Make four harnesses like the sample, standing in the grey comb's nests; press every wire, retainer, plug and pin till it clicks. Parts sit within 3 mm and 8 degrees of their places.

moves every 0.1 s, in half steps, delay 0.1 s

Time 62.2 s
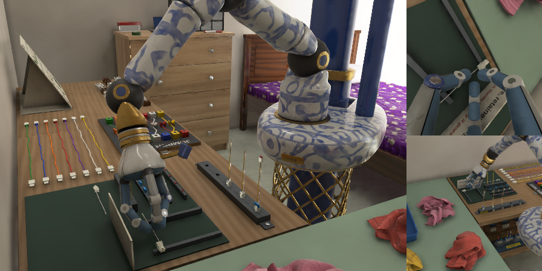C520 R479593395526582449439472426013t500486647i512508646m488507646e513491465

hold
R502518500499500502500
R502530500
R502524500
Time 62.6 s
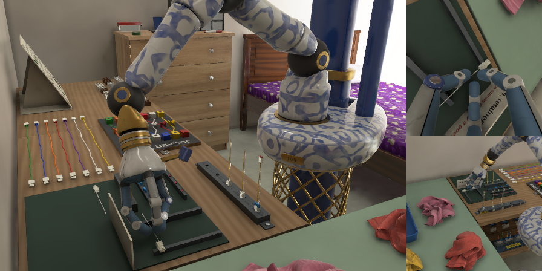C520 R479595395525581448439471426013t500486647i512508646m488507646e512491465

hold
hold
Rt500503500i498498500m502499500
Rt500505500i496497500m504498500
Rt500505500
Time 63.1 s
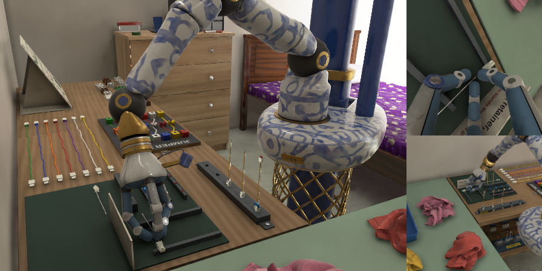C520 R479597395525581448439471426013t500486647i512507647m488507647e511493465

Rt500505500i499500500m504497500
Rt500505500m504497500
Rt500502500m504497500
Rt500502499i497498499m502499499
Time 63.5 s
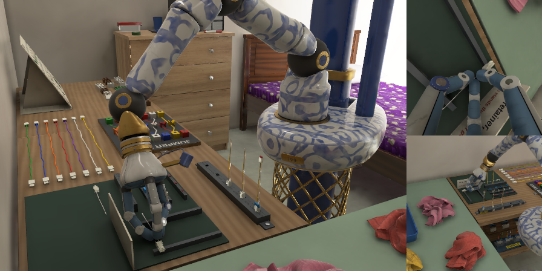C520 R479597395525581448439471426004t500492647i511507647m492505647e511493465

Rt500503498i494496497m504497497
hold
hold
Ri497498499
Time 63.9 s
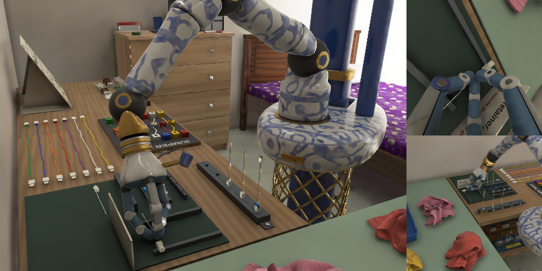C520 R479597395525581448439471426002t500492647i509505646m493505647e511493465

Rt500504498
R500500500
R500492500
R500480500
R500474500
R500474500
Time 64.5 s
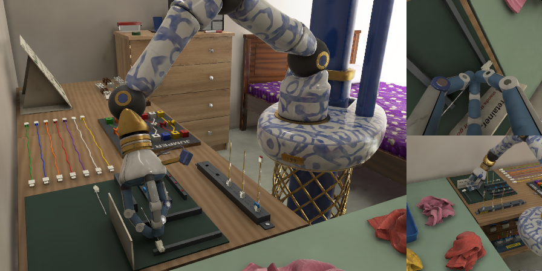C520 R479595395525581448439471426000t500493647i508504646m493505647e512492466

R500484500500498500500
hold
Rt500503498i498499498m503496497
hold
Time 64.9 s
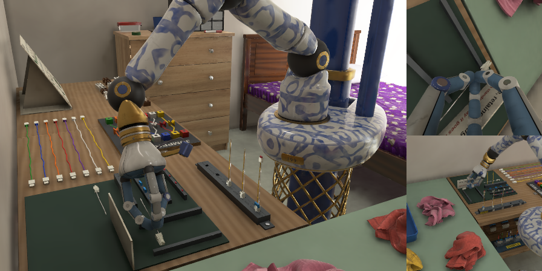C520 R479591395525582448440471425000t500493647i507504646m493505647e513490466

R500496502502502500500
R507482513510510498500
R514468525519518494500i500500501
R522470540529526491500m502495499
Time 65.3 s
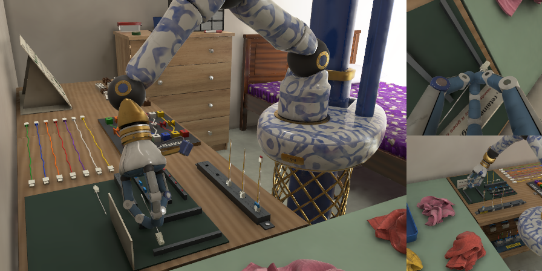C520 R479590396524583449438474426000t500493646i506503644m493505646e515488466

R526484549536532487500
R529490553540536487500
R529490555542536486500
R529490555544536486500
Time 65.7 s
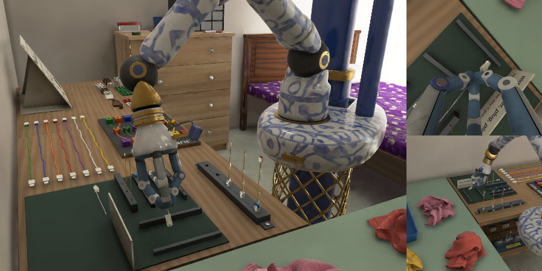C520 R484586406522591465421495439000t500493646i506503645m492504647e524479463

R529492555544536486500
R529492555542536486500
R527492555541536484500
R527492555541536484500t500503499i499500499m504496497
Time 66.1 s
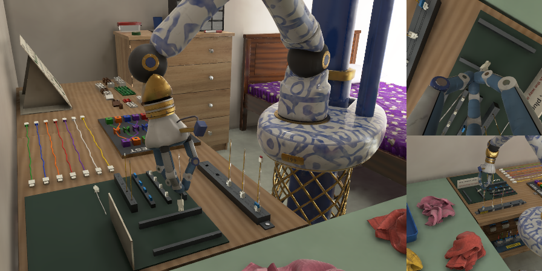C520 R491584418525596486409519464000t500493646i506503645m492504647e532476459

R527494555544536486500e518510473
R530494557544536486500e514514472
R528494557544536486500
R528494557541536484500
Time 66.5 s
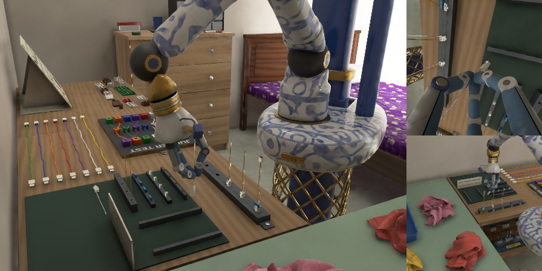C520 R497583430534594507406535497000t500492647i505503644m493504646e536478454

R527494555541536484500
R525494556542536486500
R525494556542536486500
R528494557541536484500
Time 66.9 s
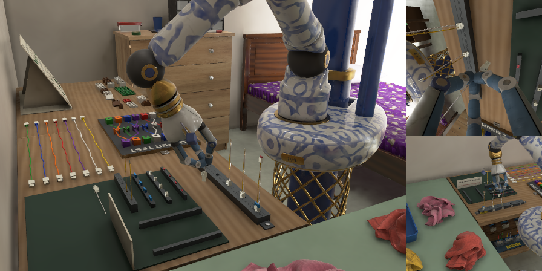C520 R503581443548585522414540532000t500492647i505503644m493504646e535481451

R525498554538534485500
R522518540528524489500
R518534526517514494500
R511528512
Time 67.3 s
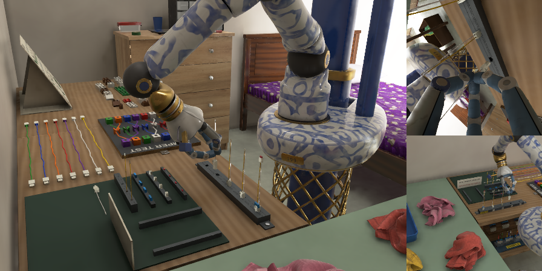C520 R509581453562572530429536561000t500492647i505503644m493504646e532486449

hold
R500500500
Ri500499500m502497498
hold
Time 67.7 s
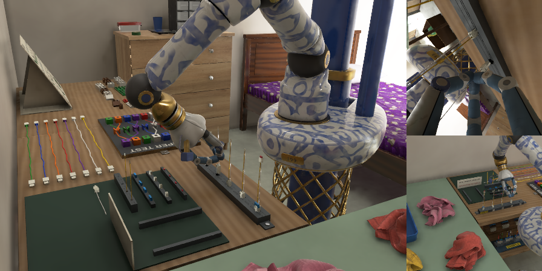C520 R510585455564571531431534564000t500492647i505503644m493504646e531488448

R499500502495500505500
R497500503490500511500
hold
hold
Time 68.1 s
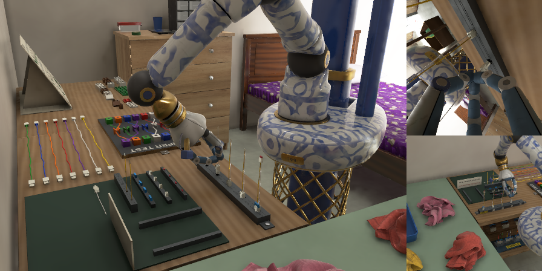C520 R510585455561574528430534563000t500492647i505503644m493504646e532486449

hold
R500502502500498498500
R500502502499498496500
R500506500
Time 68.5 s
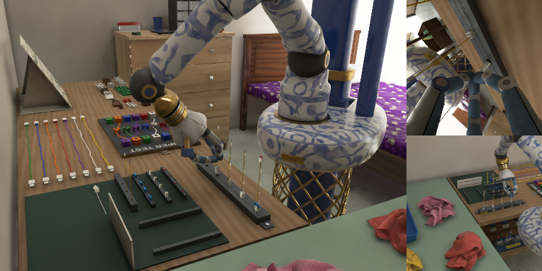C520 R510585455560575528429534562000t500492647i505503644m493504646e533485449

R500508500
hold
hold
hold
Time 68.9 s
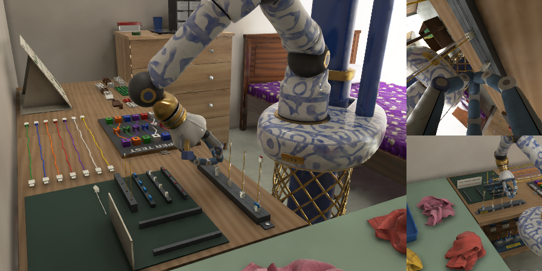C520 R510586455561574528430535562000t500492647i505503644m493504646e532486449

R500504500
R500508500
R500510500
R500508500t500502499i499500500m502497499
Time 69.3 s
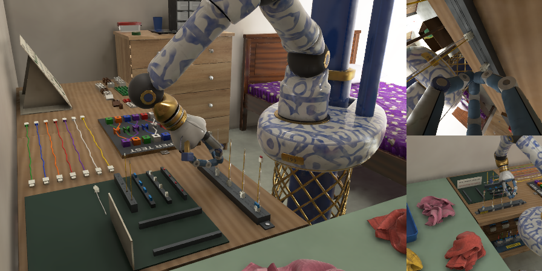C520 R510588455561574528430535562000t500492647i505503644m493504646e531487449

R500506500t500501500m501499500
Rt500499500i501500500m499500500
Rt500499500i502501500m499501500
Rt500498499i503501500m498501499
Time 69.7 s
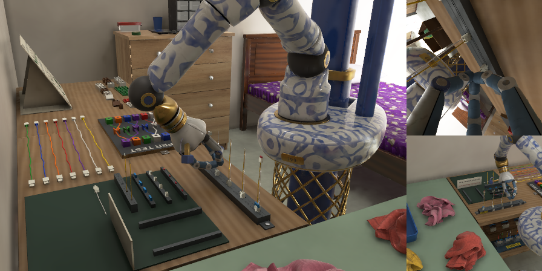C520 R510589455561574528430535562000t500491647i505503644m492505647e531488448

Rt500497499i503502500m498501499
Rt500493500i505503501m495503500
Ri505503501
Ri504503502
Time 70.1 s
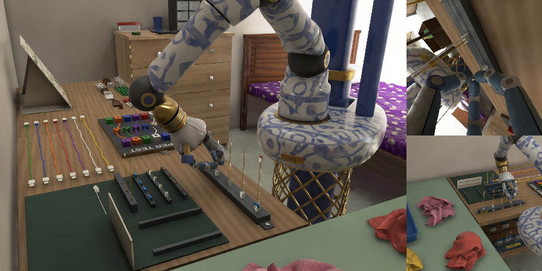C520 R510589455561574528429535562009t500486646i509505645m489507646e531488448

Rt500499500i503502501
hold
hold
hold
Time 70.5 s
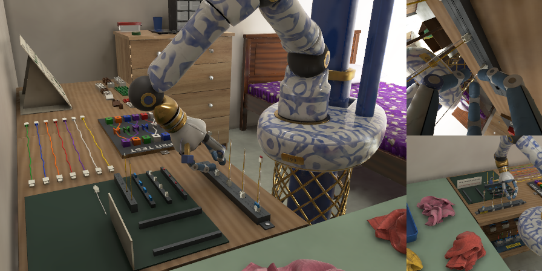C520 R510589455561574528430535562015t500484647i513507646m486508647e531488448

hold
hold
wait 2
R474488487498496499500t500499500i501501501m499500500
R454478478496488499500
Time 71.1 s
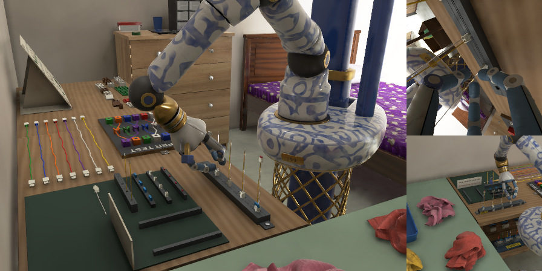C520 R510588455561574528429536561016t500484647i513508646m486508647e531488448

R456478477489470498500
R469484483483456498500i501500500
R474486484479448497500
R476486485479446497500
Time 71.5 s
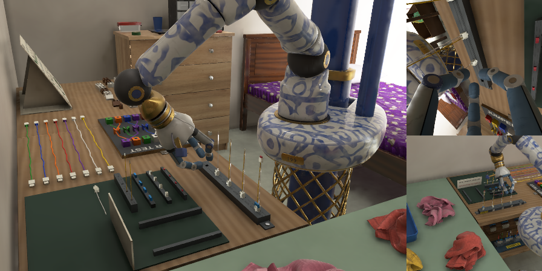C520 R501584451555576535418541539017t500483647i514508647m485508647e529489449

R476484485479446497500
R476484485479446497500
R476486485481446496500
R476486485481446496500
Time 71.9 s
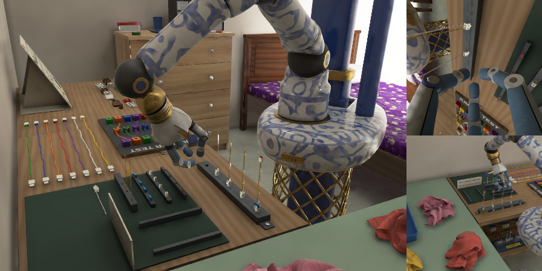C520 R495581448542581541411547498018t500483647i515508647m485508647e531486450

R476484485479446497500
R476484487479446497500
R476484487479446497500e513478511
R476486487479446497500
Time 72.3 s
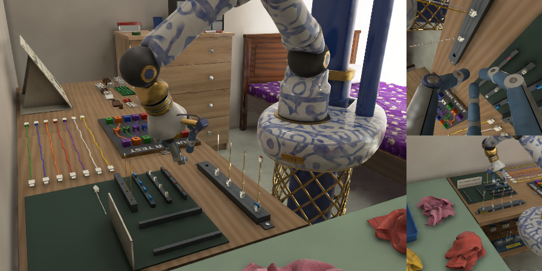C520 R489578445527587542422545457018t500483647i515508647m485508647e533482452

R474486487479446497500
R474484487479446497500
R474484487479446497500
R476484487479448497500
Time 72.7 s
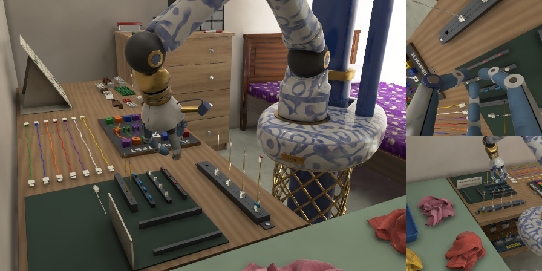C520 R483576442513592536447537424018t500483647i515508647m485508647e535477456

R474484487479448497500
R474486487479446497500
R474486487479446497500
R475484489479446497500
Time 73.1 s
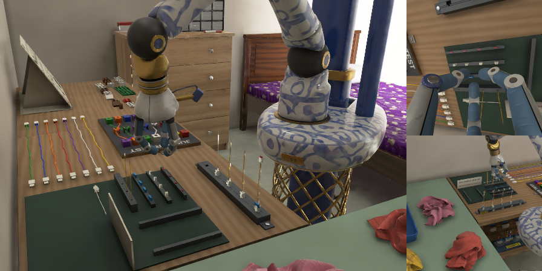C520 R478573439504597525482525405018t500483647i515508647m485508647e534472462

R473486490478446495500
R473486488478446495500
R468486485479448497500
R461486482479450497500
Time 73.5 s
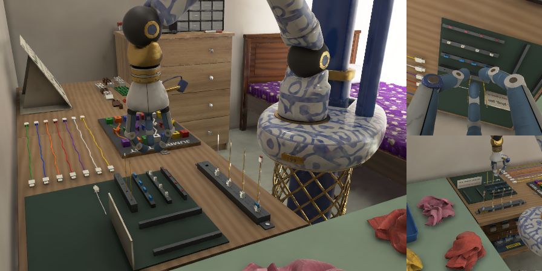C520 R472570436500599510521510403018t500483647i515508647m485508647e532470469

R445490476483464498500
R435496470492480500500
R454498478496492501500
hold
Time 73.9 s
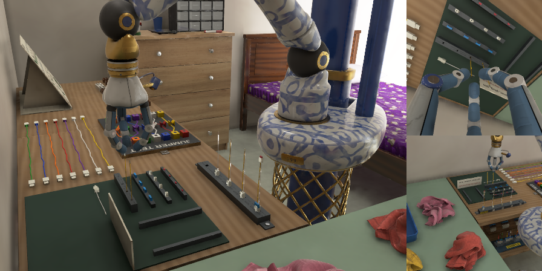C520 R461568431500600501543501410018t500483647i515508647m485508647e524474471

hold
R502500500500500500500
hold
R500500500
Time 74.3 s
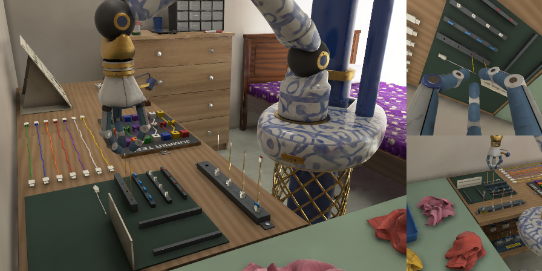C520 R460568430500600500543500410018t500483647i515508647m485508647e523475471

R500504500t500501500i499500500m501500500
R499524502t500504499i495497498m505498498
R499546502t500501500i499500500m501500500
R499560504
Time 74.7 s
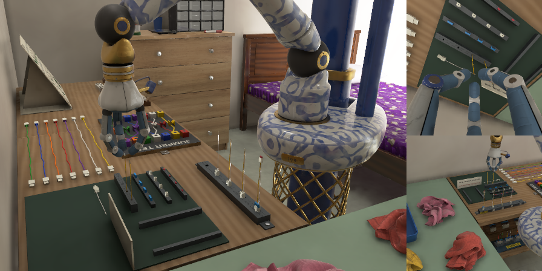C520 R460571431500600500543500410013t500485646i513507646m488507646e522476471

R497564505i501501501
R497562505
R499552502
R500530502
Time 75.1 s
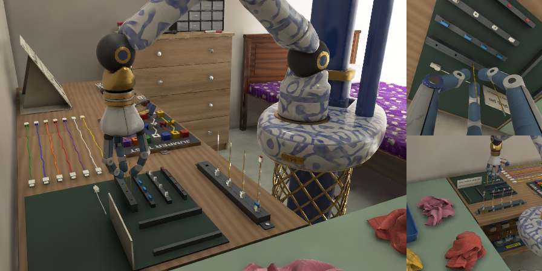C520 R459584431500600500543500410015t500485647i513508647m487508646e519481469

hold
R500500500
Rt500503500i497498500m502499500
Rt500505500i495497500m504498500
Rt500505500m504497500
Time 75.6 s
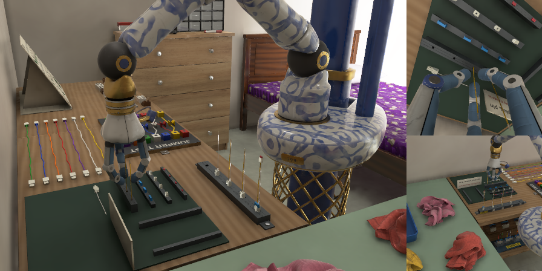C520 R459587431500600500543500410014t500485647i513508647m487508647e518482468

Rt500505500i495497500m504497500
Rt500505500i495497500m504497500
Rt500505500i495497500m505498500
Rt500504500m505498500
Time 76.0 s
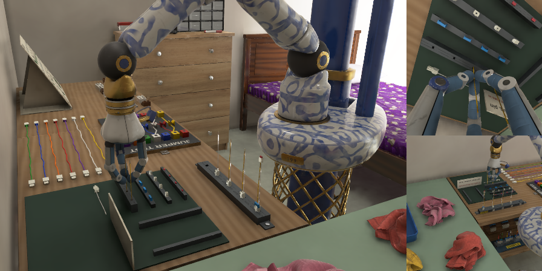C520 R459587431500600500543500410002t500492647i507504647m491505647e518482468

Rt500502498i496498497m503498498
Rt500503498i495497496m504497497
hold
R500498500m504498497
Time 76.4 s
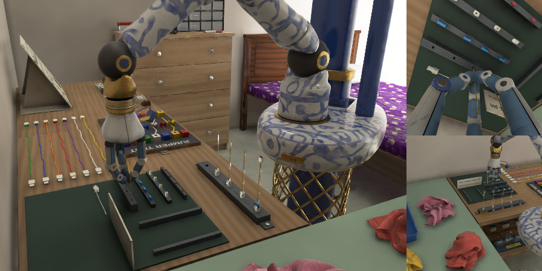C520 R459587431500600500543500410000t500493647i505503647m493504647e518482468

R500486500
R500472500
R500466500
R500470500
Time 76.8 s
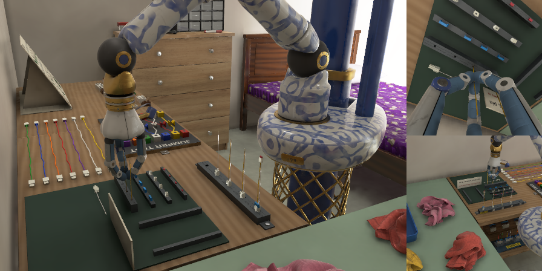C520 R459584431500600500543500410000t500493647i505503646m493504646e519481469

R498480500
Rt500503498i497499498
hold
hold
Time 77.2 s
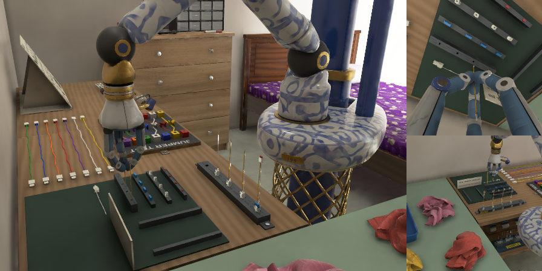C520 R459580432500600500543500410000t500493647i505503646m493504646e520479470

R529498526495500497500
R558496554493502496500
R575494575489502496500
R580496580488500494500
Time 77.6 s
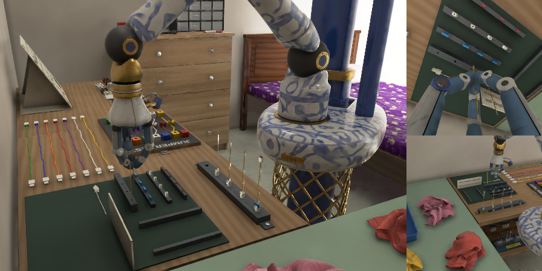C520 R465580437501600497543497410000t500494646i506504646m493504646e522474474

R583496581488500493500
R583494581490502492500
R583494583490502492500
R582496577490500492500
